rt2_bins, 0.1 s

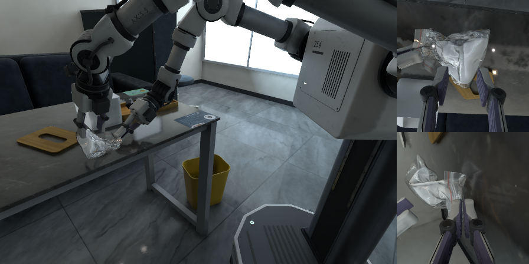R 705 -46 776, 57 65 -50, -32 -38 -87, 2. L 743 43 844, 31 -26 -91, 66 75 1, 38. Camera 479 547 1096, -3 -89 -45, -100 2 4

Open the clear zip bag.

0 128 128 128 128 128 128 255 130 127 123 128 128 128 153
